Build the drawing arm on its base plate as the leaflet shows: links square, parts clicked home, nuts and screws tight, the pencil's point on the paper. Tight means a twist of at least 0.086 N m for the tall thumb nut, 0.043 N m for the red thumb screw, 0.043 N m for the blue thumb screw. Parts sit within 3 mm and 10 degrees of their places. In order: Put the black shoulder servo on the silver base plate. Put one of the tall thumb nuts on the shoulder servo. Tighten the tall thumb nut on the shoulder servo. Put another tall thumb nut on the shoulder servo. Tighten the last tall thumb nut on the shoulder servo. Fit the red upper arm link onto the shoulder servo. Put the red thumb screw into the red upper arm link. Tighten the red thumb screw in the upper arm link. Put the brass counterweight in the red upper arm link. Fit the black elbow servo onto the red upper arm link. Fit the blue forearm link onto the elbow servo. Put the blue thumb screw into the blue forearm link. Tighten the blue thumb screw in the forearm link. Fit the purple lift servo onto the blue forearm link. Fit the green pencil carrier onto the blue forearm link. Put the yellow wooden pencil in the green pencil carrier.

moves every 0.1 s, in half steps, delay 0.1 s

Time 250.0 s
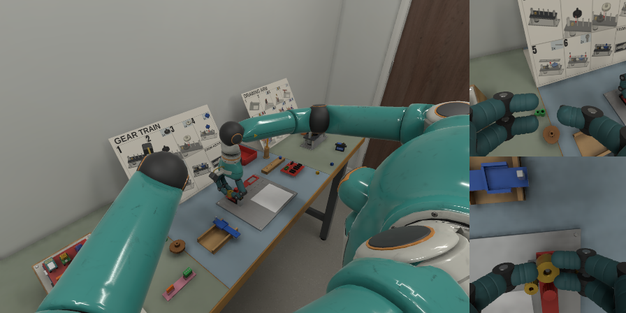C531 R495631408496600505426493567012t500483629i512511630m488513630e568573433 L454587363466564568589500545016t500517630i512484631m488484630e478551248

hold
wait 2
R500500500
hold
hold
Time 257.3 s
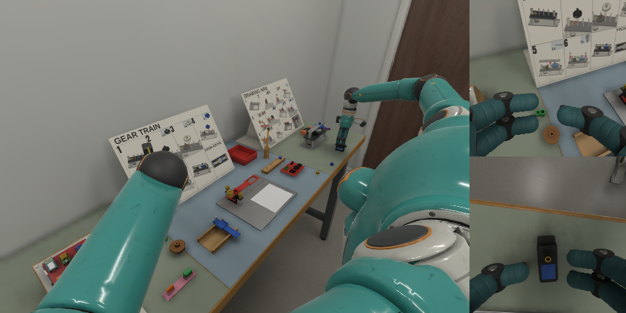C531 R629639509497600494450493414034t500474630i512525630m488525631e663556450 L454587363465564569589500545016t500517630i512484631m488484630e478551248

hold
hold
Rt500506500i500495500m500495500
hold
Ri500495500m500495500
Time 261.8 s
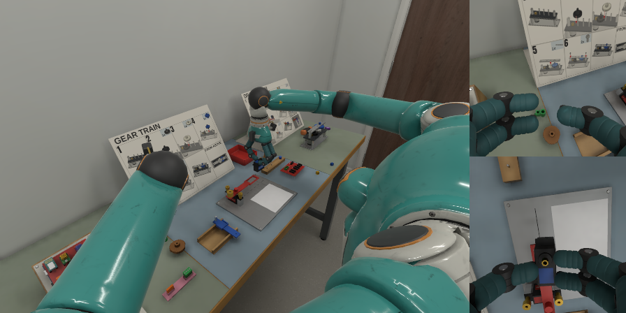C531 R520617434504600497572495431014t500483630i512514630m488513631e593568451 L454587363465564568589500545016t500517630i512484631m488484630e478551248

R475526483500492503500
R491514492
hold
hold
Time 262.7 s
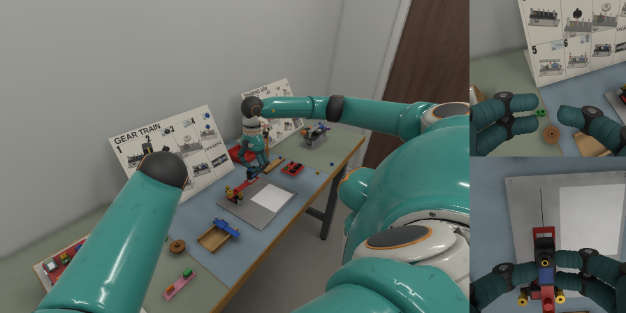C531 R516622431503600498576496435014t500483630i512513630m488513631e587571448 L454587363465564569589500545016t500517630i512484631m488484630e478551248

R499510502
R500510500
R500510500
R500510500
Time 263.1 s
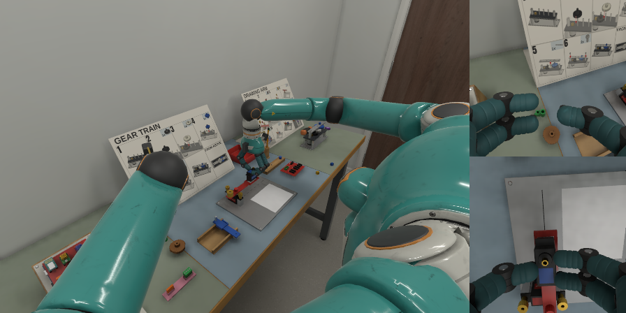C531 R516625431503600498576497435014t500483630i512514630m488513631e587572448 L454587363465564569589500545016t500517630i512484631m488484630e478551248

R500512500
R502516501
R503520503
R500500503
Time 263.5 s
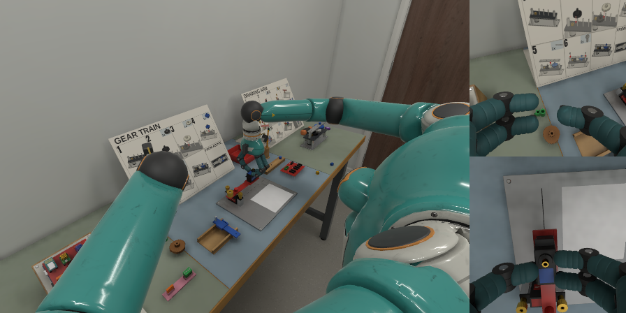C531 R515625431502600499576497435014t500483630i512514630m488514631e587572448 L454586362465564569589500545016t500517630i512484631m488484630e478551248

R502498504
hold
hold
hold
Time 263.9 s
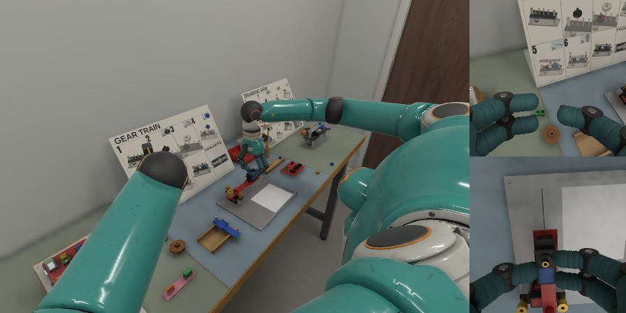C531 R515625431503600499576497435014t500483630i512514630m488514631e587572448 L454587363465564569589500545016t500517630i512484631m488484630e478551248

hold
R502502501
R502506501
R502512501
R502516501
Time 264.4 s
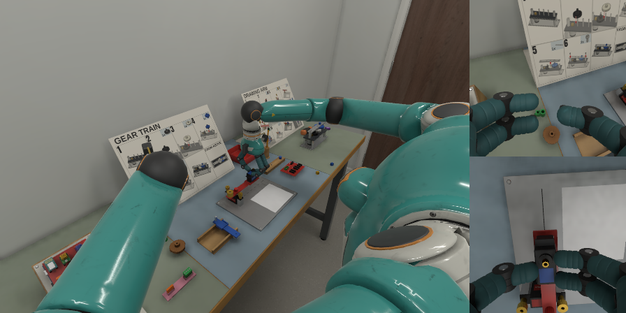C531 R515625431503600499576497435014t500483630i512514630m488514631e587572448 L454586362465564569589500545016t500517630i512484631m488484630e478551248

R502520504
R502522504
R503526505
R505528507
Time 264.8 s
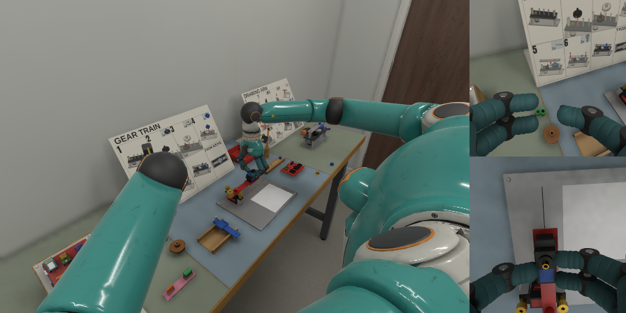C531 R515626430502600499576498435014t500483629i512514629m488514631e586573447 L454587362465564569589500545016t500517630i512484631m488484630e478551248

R506530508
R508532509
R511532512
R512532513
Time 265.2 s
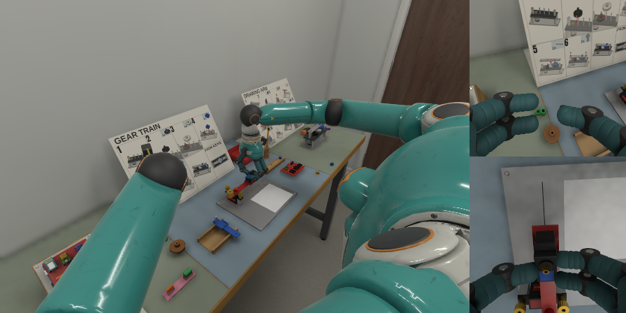C531 R514628429502600499576498435014t500483628i512514629m488514631e586574447 L453587362465564569589499545016t500517630i512484631m488484630e478551248

R512534516
R500502503500500500500 L500500506
hold
hold
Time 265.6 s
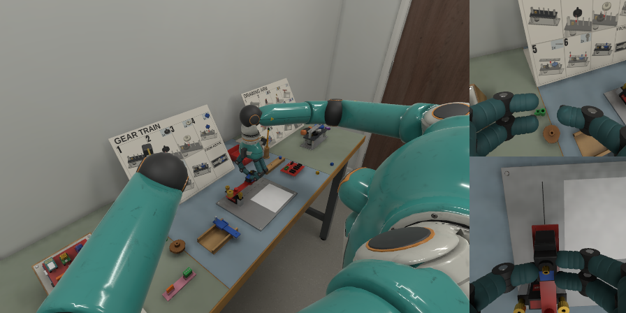C531 R514628429502600500576498435014t500483629i512514629m488514631e586574447 L454587363466564568589499545016t500517630i512484631m488484630e478552248

hold
hold
hold
hold
R502508504 L500502500
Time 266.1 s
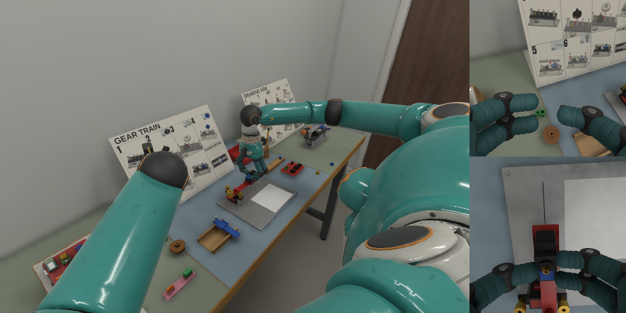C531 R514628429502600499576498435014t500483629i512514630m488514631e586574447 L454586363465564569589500545016t500517630i512484631m488484630e478551248

R502512504
R502518504
R502522504
R502526504
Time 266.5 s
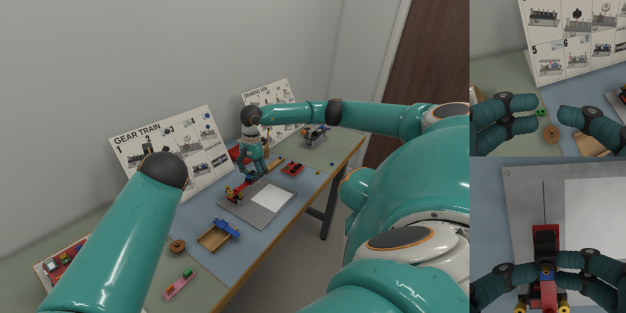C531 R514628429501600500576499435014t500483629i512515629m488514631e586574447 L454586362465564569589500545016t500517630i512484631m488484630e478551248

R502530504
R502534504
R502538504
R502542504
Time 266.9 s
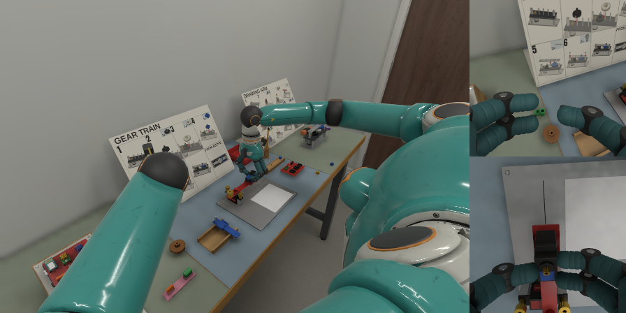C531 R514628429501600500576499435014t500483628i512515628m488514630e586574447 L454587362465564569589500545016t500517630i512484631m488484630e478551248

R502544504
R502548504
R503548505
R505546504
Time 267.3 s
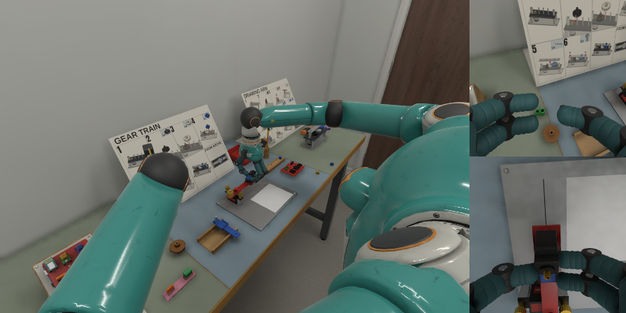C531 R514630429500600499576499435015t500483627i512516629m488515629e586575447 L454587362465564569589500545016t500517630i512484631m488484630e478552248

hold
hold
hold
hold
R503528505
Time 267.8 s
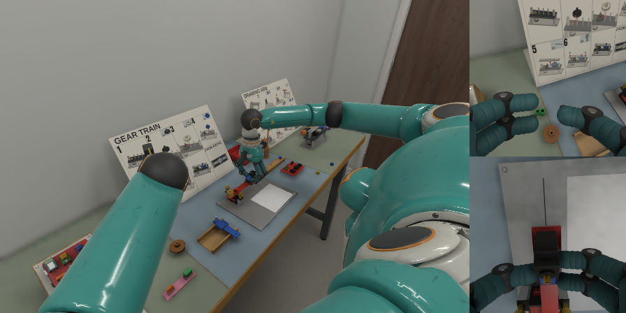C531 R514631429500600499576499435015t500483627i512515629m488515629e586575447 L454587362465564569589500545016t500517630i512484631m488484630e478552248

R503522503
R503522503
hold
hold
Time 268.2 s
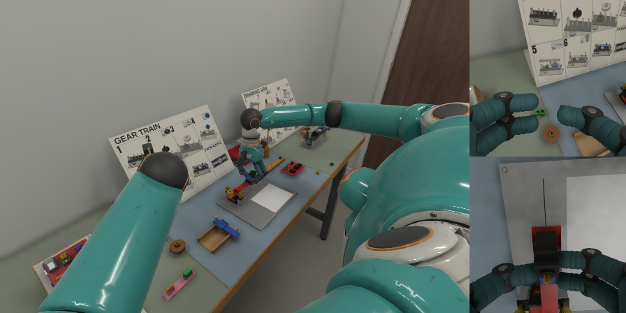C531 R514631429501600499576499435015t500483627i512515629m488515629e586575447 L454587362465564569589500545016t500517630i512484631m488484630e478551248

hold
R499502502500500500500
hold
hold
hold
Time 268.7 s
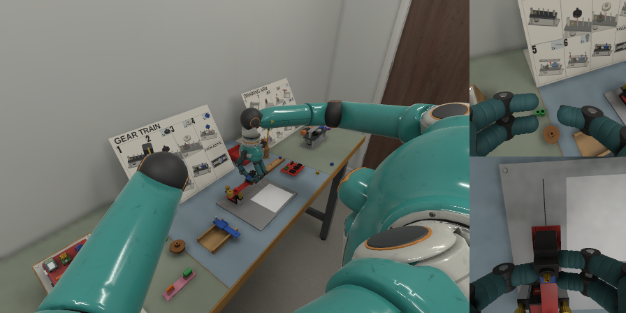C531 R514630429501600499576499435014t500484628i512515630m488515631e586575447 L454586363465564569589500545016t500517630i512484631m488484630e478551248

R500500500
hold
hold
hold
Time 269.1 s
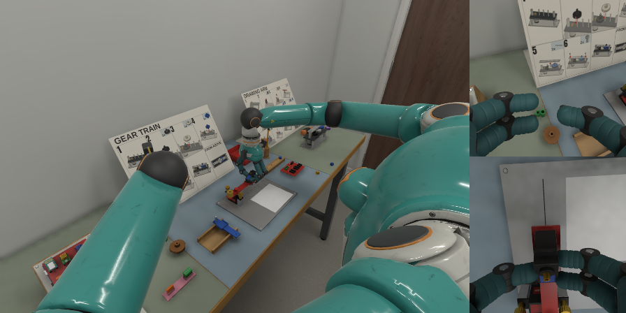C531 R514630429501600499576499435014t500484629i512515631m488515631e586575447 L454586363465564569589500545016t500517630i512484631m488484630e478551248

Rt500516490i500485492
Rt500508496i500492497m500492497
Rt500499500i500499500m500499500
Rt500498500i500501500m500501500
Rt500497500i500503500m500503500
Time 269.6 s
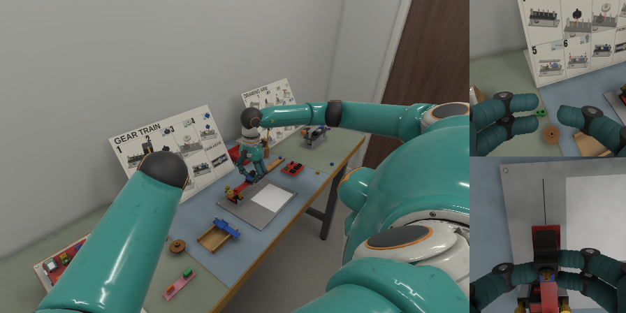C531 R514630429500600499576499435016t500482629i512515631m488515631e586575447 L454586362465564569589500545016t500517630i512484631m488484630e478551248

Rt500497499i500504499m500504499
Rt500494500i500507500m500508500
Rt500496500m500507499
Ri500504500m500504500
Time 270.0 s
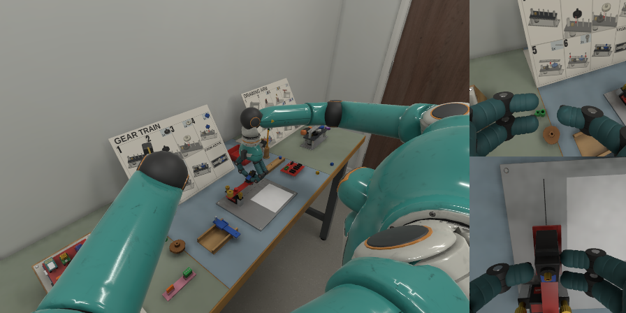C531 R514630429500600499576499435028t500477629i512522631m488522631e586575447 L454586363465564569589500545016t500517630i512484631m488484630e478551248

hold
hold
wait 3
R500502500498500499500
R500504500
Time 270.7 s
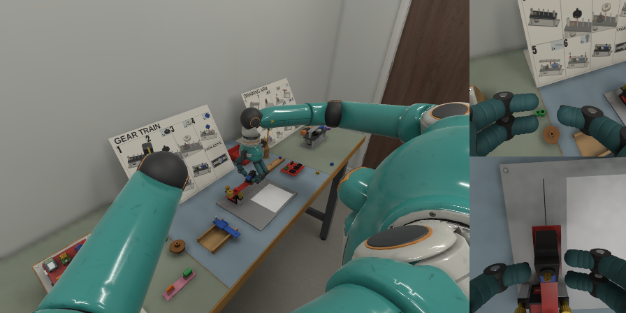C531 R514630429501600499576499435030t500476629i512523631m488523631e586575447 L454587363465564569589500545016t500517630i512484631m488484630e478551248

hold
hold
R500500500
R502496501
R503492503
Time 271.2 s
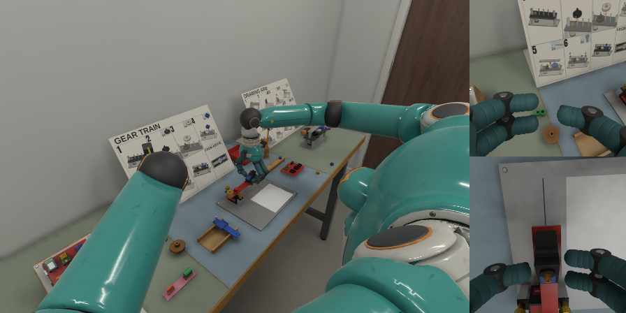C531 R514630429501600499576498435030t500476629i512523631m488523631e586575447 L454587363465564569589500545016t500517630i512484631m488484630e478551248

R503492503
hold
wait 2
R500504500t500510501i500491500m500492500
R500504500500500497500t500512501i500488500m500488500
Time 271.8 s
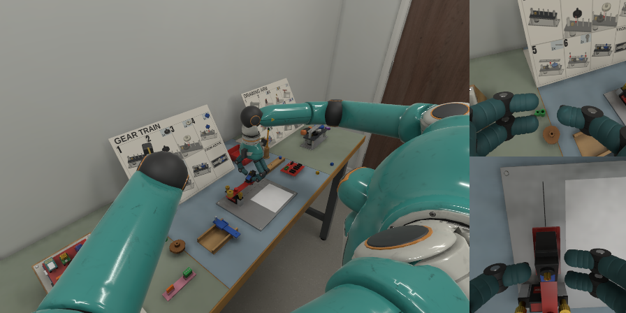C531 R514629430501600499576498435030t500476629i512523631m488523631e586574447 L454587363465564569589500545016t500517630i512484631m488484630e478551248

R500506500t500503499i500499499m500499499
Rt500505496i500497497m500497497
R500506500t500511492i500492494m500492495
R500506500t500516490i500487493m500487493
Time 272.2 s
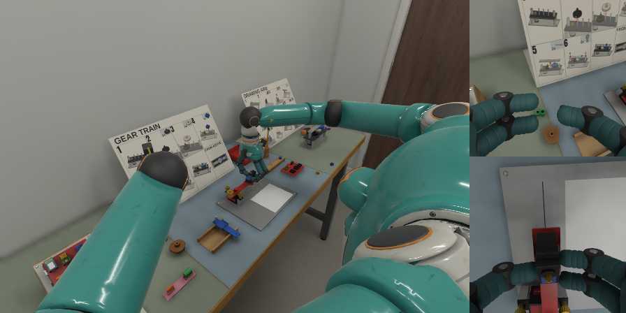C531 R514630430502600499576497435018t500483629i512518630m488518630e586574447 L454587363465564569589500545016t500517630i512484631m488484630e478551248

R502506501t500514492
R502506501t500515491i500487494m500487494
R502508501
R502510501500500497500
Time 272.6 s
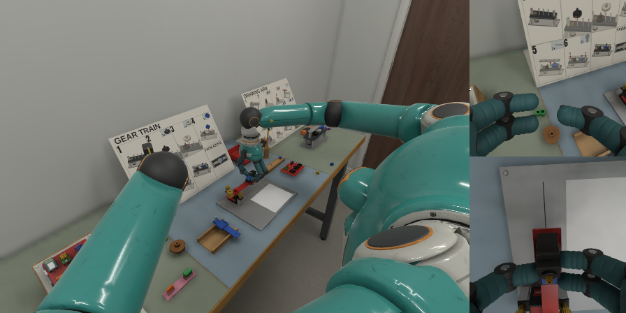C531 R514630430502600499576498435015t500485628i512517629m488517629e586575447 L454587362465564569589500545016t500517630i512484631m488484630e478551248

hold
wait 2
R503514500
R502518501
R502522501
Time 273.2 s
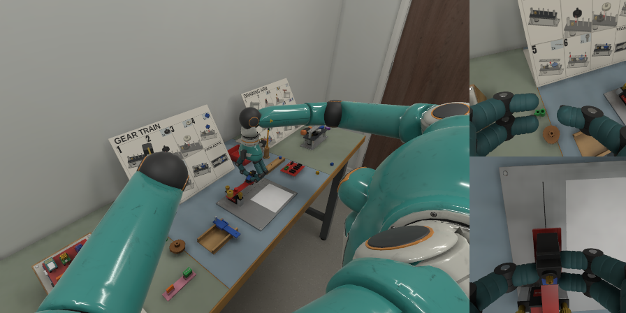C531 R514630430502600499576497435015t500485628i512517629m488517629e586575446 L454587362465564569589500545016t500517630i512484631m488484630e478551248

R503528500
R503532500
R503534500
R502538501
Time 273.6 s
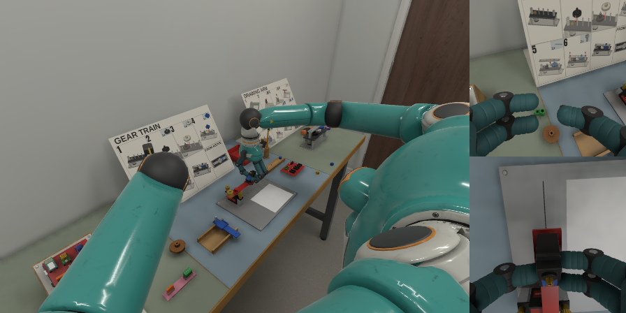C531 R514631430502600499576498435015t500485627i512517628m488517628e586575446 L454587362465564569589500545016t500517630i512484631m488484630e478551248

R502540501
R503544500
R503546500
R504546501
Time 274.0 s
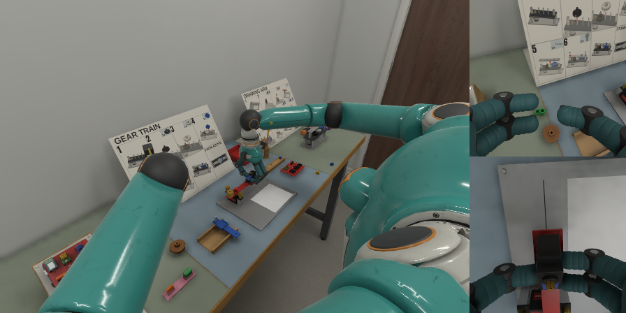C531 R514633430502600499576498435015t500485626i512517628m488517628e586576446 L454587362465564568589500545016t500517630i512484631m488484630e478552248

R504542501
hold
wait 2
R504528501
R504522501
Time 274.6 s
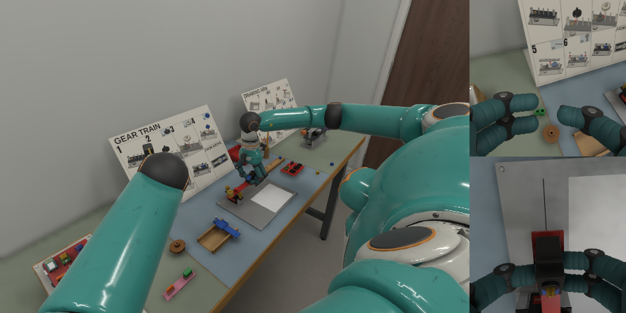C531 R514634430502600499576498435015t500485626i512517628m488517627e586576446 L454587362465564569589500545016t500517630i512484631m488484630e478552248

R504522501
hold
hold
hold
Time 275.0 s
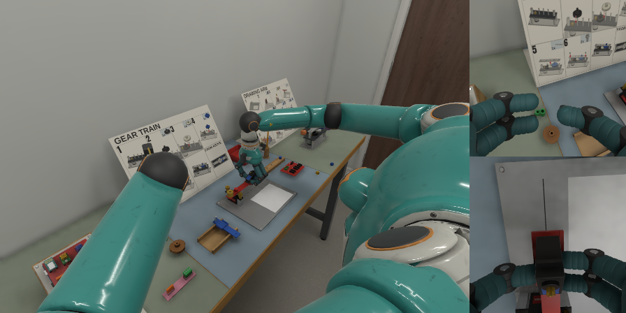C531 R514634430502600499576498435015t500485626i512517628m488517628e586576446 L454587362465564569589500545016t500517630i512484631m488484630e478551248

hold
R504526501
R504532501
R504536501
R504540501
R504544501
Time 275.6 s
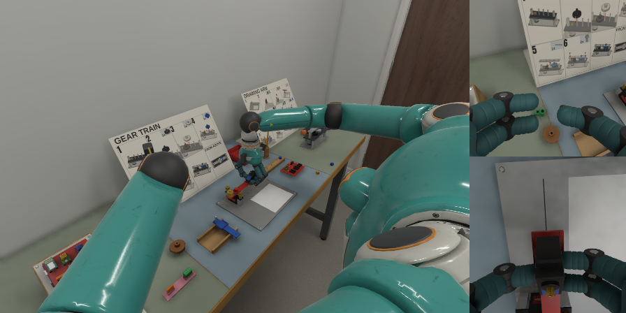C531 R514634430502600499576498435015t500485626i512517628m488517627e586576446 L454586362465564569589500545016t500517630i512484631m488484630e478551248

R504548501
R504554501
R504558501
R504560501
R496504505500500500500
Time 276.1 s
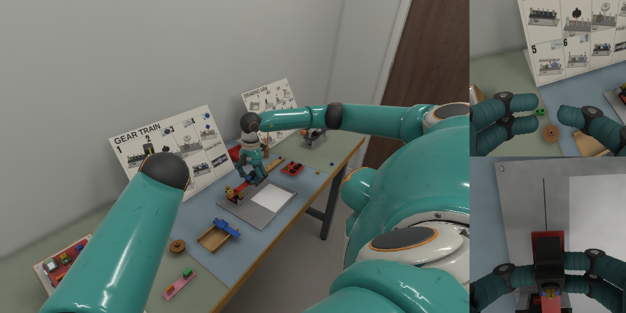C531 R514634430501600499576498435016t500485625i512518626m488518626e586577446 L454587362465564569589500545016t500517630i512484631m488484630e478551248

L495502506
hold
hold
hold
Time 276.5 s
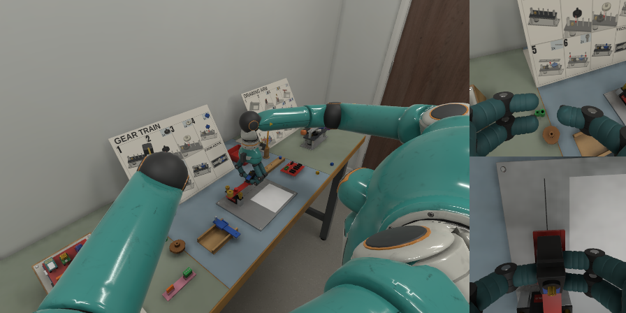C531 R513633430501600498576498435015t500486627i512518629m488518629e586576447 L454587363465564569589500545016t500517630i512484631m488484630e478552248

R497508503t500508496i500492497m500492497
Rt500501500i500499500m500499500
R497506503t500499500i500501500m500501500
Rt500497500i500503500m500503500
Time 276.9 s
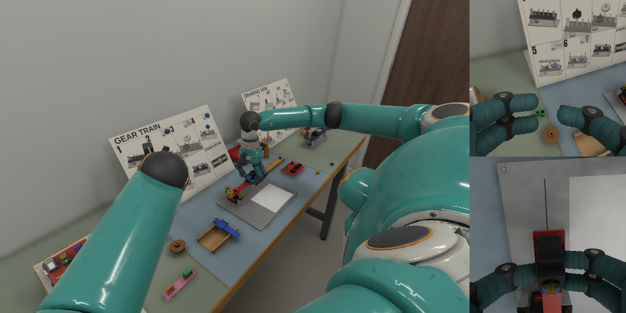C531 R513633430501600499576498435016t500485627i512518629m488518629e586576446 L454586363465564569589500545016t500517630i512484631m488484630e478551248

Rt500496500i500503500m500503500
R499506502501500498500t500491501i500506501m500506501
R498500499510500488500t500491501i500507501m500507501
R498496496521502476500t500493502i500508502m500508502
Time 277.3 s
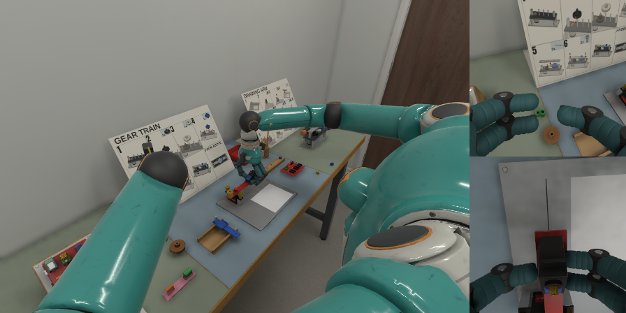C531 R513633431503600500576498435026t500479628i512523629m488522629e583575445 L454586363465564569589500545016t500517630i512484631m488484630e478551248

R498494496526502473500i500503501m500507502 L498504499
R498492496526500473500t500498501i500499501m500500501e442470460
R498490496526500473500e442458454
R498490496526502473500m500497500e441456449
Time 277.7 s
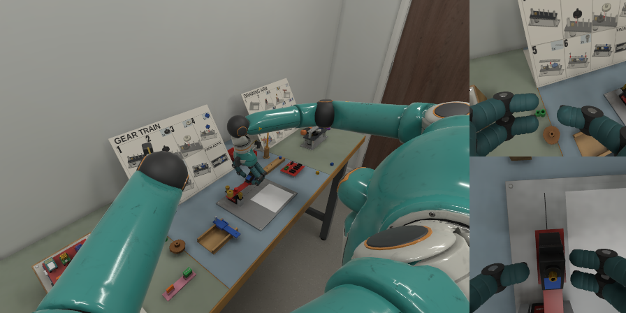C531 R513632430520597516575495434037t500474629i512527630m488529631e574571439 L454586363465564569589500545016t500517630i512484631m488484630e478551248

R500492497526502473500m500498500e441462443
R500494497525500474500e446472443
R498494499516500485500
hold
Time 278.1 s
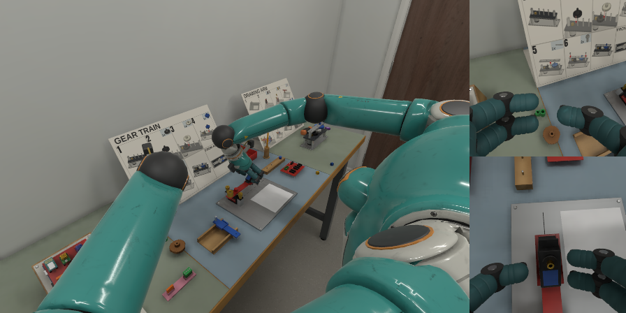C531 R514629430539585535573494432035t500473629i512526631m488526631e562562427 L454587363465564569589500545016t500517630i512484631m488484630e478551248

hold
R500504500500500500500
hold
hold
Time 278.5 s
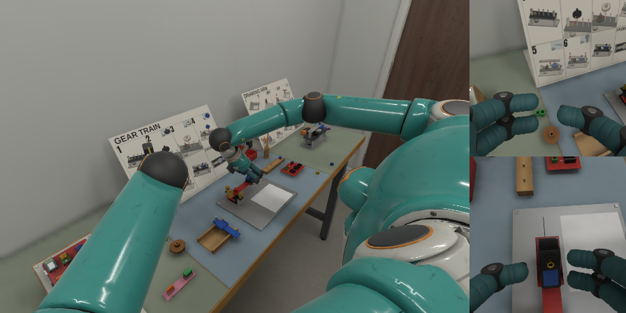C531 R514629430541583537573494432035t500473629i512526631m488526631e560562426 L454587363465564569589500545016t500517630i512484631m488484630e478551248

R501502498e498492499
R503500497498500499500e497490497
Re498494499
hold
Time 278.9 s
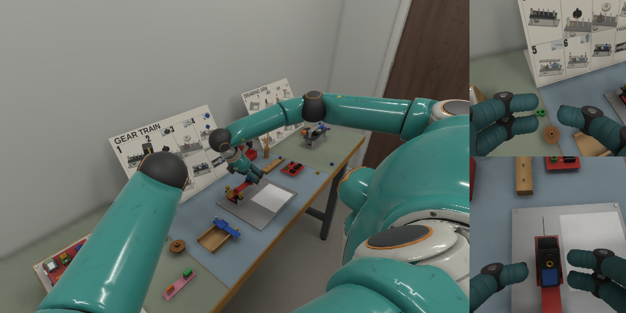C531 R514629430542583536573493432035t500473629i512526631m488526631e560561425 L454587363465564569589500545016t500517630i512484631m488484630e478551248

hold
hold
Rt500504500i500495500m500495500
R500502500
Rt500504500i500495500m500495500
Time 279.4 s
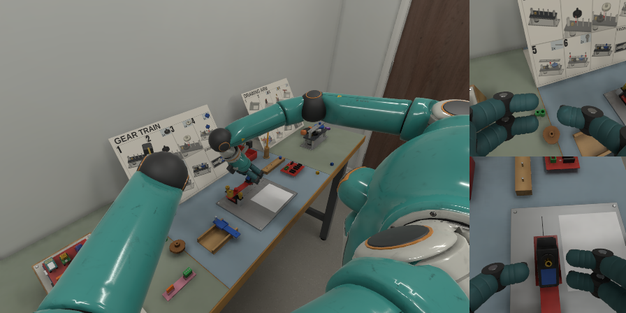C531 R514629430542583536573493432030t500476629i512523631m488522631e560561425 L454587363465564569589500545016t500517630i512484631m488484630e478551248

Rt500503500i500495500m500495500
Ri500495500m500495500
Rt500503500i500495500m500495500
Rt500503500i500495500m500495500
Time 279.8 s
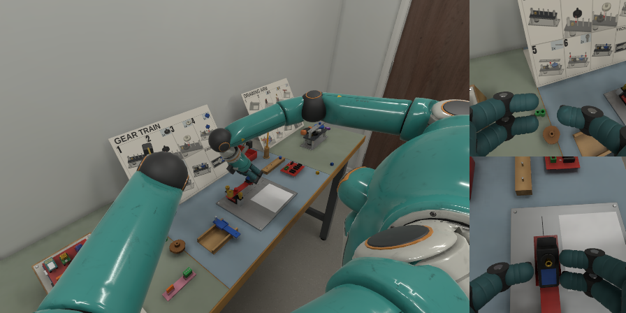C531 R514629430542583536573493432022t500478630i512518631m488518631e560561425 L454587363465564569589500545016t500517630i512484631m488484630e478551248

Rt500504500i500495500m500499500
Rt500504500i500498500m500501500
Rt500502498i500498498m500497498
Rt500508494i500492495m500491495
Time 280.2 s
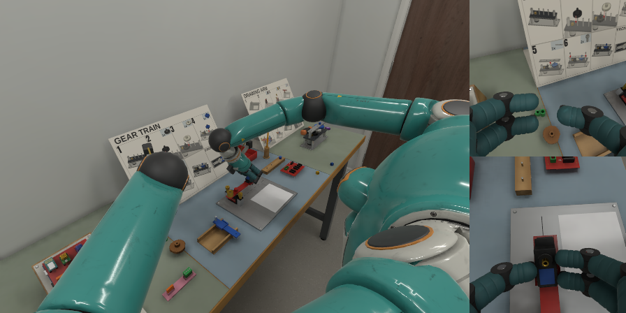C531 R514629430542583536573493432017t500482630i512515631m488517631e560561425 L454587363465564569589500545016t500517630i512484631m488484630e478551248

Rt500514490i500486492m500485492
Rt500516490i500486492m500486493
Rt500516490i500486493m500485493
hold
Ri500485493
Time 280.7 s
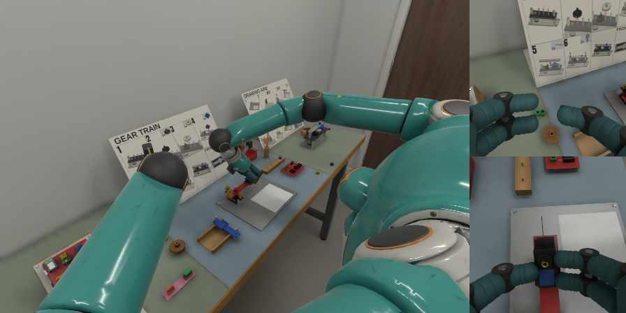C531 R514629430542583536573493432014t500482629i512514630m488514630e560561425 L454587363465564569589500545016t500517630i512484631m488484630e478551248

hold
R500500500496500507500
R501496498491500519500
R503494500486500525500
R504492501480500523500
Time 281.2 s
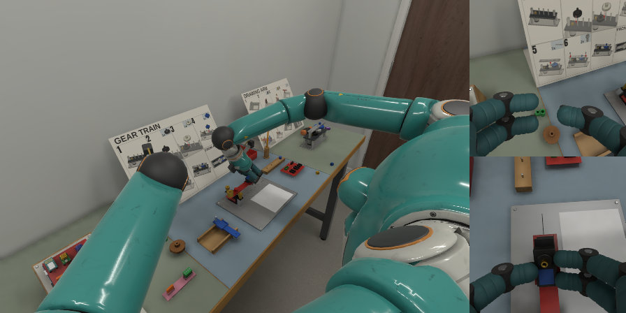C531 R514629429536587534573496432014t500482629i512513630m488514630e563559429 L454587363465564569589500545016t500517630i512484631m488484630e478551248

R505492504477500520500
R503490505479500519500
R503492505480500517500
R505494504481500515500
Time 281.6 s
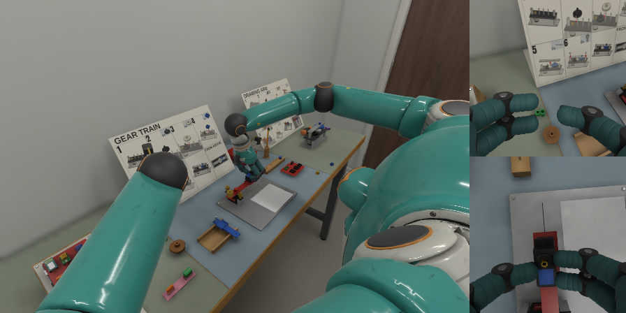C531 R514627430519596518574498433014t500482629i512513630m488514630e575558441 L454587363465564569589500545016t500517630i512484631m488484630e478551248

R503496503485500511500
R502498501492500506500
hold
hold
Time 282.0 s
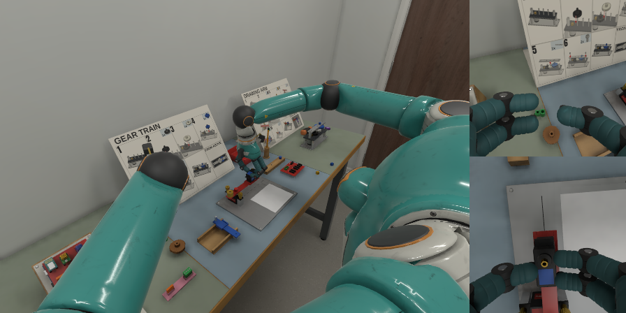C531 R515626430512599509574497433014t500482629i512513630m488514630e579558444 L454587363465564569589500545016t500517630i512484631m488484630e478551248

hold
R498500499499500504500
R498500499496498507500
R500502500496498507500
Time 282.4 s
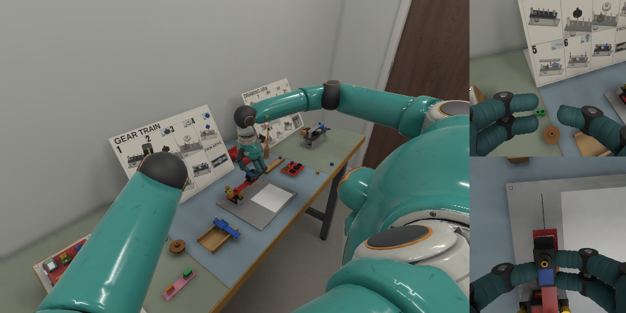C531 R515626430510599509574498433014t500482629i512513630m488514630e580558445 L454587363465564569589500545016t500517630i512484631m488484630e478551248

R500502500496500505500
R498500499
hold
hold
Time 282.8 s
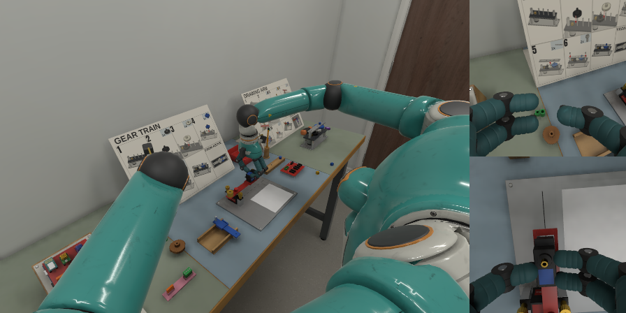C531 R515626430508599507574499433014t500482629i512513630m488514630e582558446 L454587363465564569589500545016t500517630i512484631m488484630e478551248

R500502500497500503500
R500502500495500506500
R502504501492500506500
R502506501492500506500
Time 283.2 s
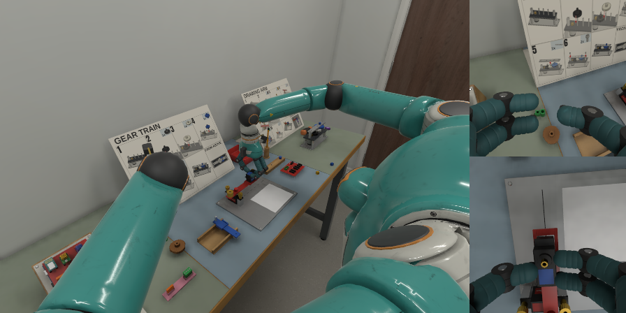C531 R515626430505600504574499433014t500482629i512513630m488514630e583559447 L454587363465564569589500545016t500517630i512484631m488484630e478551248

R502508501492500506500
R500508500
R500508500497500503500
R500508500
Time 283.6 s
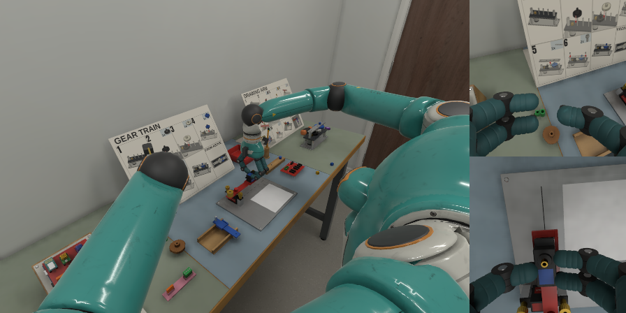C531 R515628430501600499574499433014t500482629i512513630m488514630e587561449 L454587363465564569589500545016t500517630i512484631m488484630e478551248

R500508500
R498506499
R498504499
R500504500499500502500
